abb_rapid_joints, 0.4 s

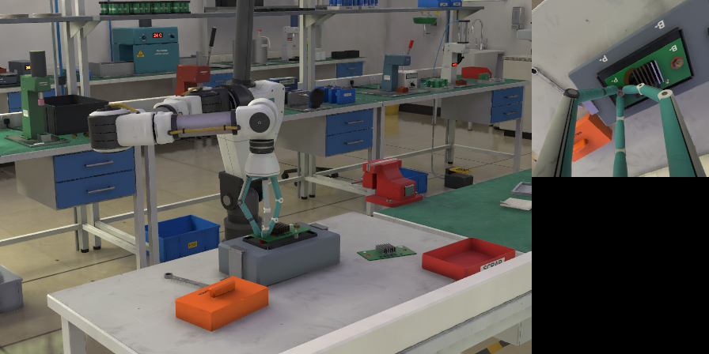R joints 101 81 -90 122 -87 94 -163, 390 -321 109, 0 0 -100, 91 41 0, 10, tips 0 -11 199, 10 6 199, -10 6 199. Torso joints 278. Base. Camera 1605 -1598 671, -67 71 -23, 73 68 -1
MoveAbsJ [101.1,80.6,-90.0,121.6,-86.6,94.0,-163.3], vmax, fine, tool0;
g_MoveTo 10.4;
Set_thumb [0.0,-11.5,199.3];
Set_index [9.7,5.9,199.4];
Set_middle [-10.5,5.7,199.3];
Set_torso [277.9];
Set_base [0.0,0.0,0.0];

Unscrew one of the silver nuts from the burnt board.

MoveAbsJ [104.1,80.6,-93.5,121.7,-86.5,93.3,-112.5], vmax, fine, tool0;
g_MoveTo 17.6;
Set_thumb [0.0,-14.4,199.2];
Set_index [13.1,8.1,199.2];
Set_middle [-14.3,7.4,199.0];
Set_base [0.1,-0.2,0.0];
